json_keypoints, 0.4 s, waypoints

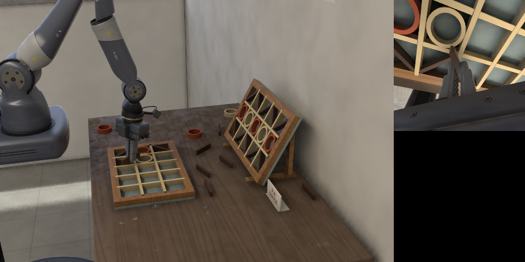R 367 -70 57, -12 -7 -99, 59 -81 -1, 7. Base. Camera 283 -1470 755, 19 89 -41, 98 -22 -2
{"arm": {"points": [381.0, -61.2, 176.3, 359.0, -59.3, 57.6, 374.7, -81.0, 57.4]}, "base": [0.0, 0.0, 0.000]}

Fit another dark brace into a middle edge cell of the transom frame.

{"arm": {"points": [359.1, -88.6, 171.3, 339.8, -93.4, 52.5, 354.0, -107.5, 52.5]}}
